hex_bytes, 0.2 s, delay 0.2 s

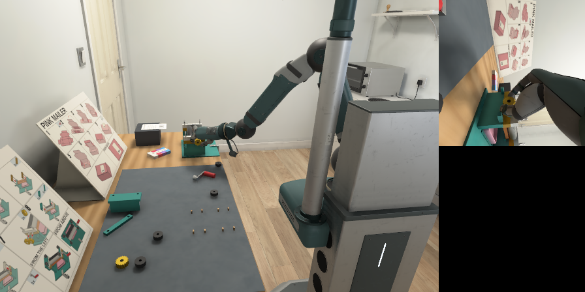R -83 450 1088, -37 65 67, -92 -37 -15, 11, tips 17 28 124, 15 65 125, 7 45 64. Base. Camera 527, 0 39 92, 100 -1 0

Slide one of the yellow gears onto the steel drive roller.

7EC7FF811800800800FFF7FD82C7F57FF7DD7F4800800800800800800
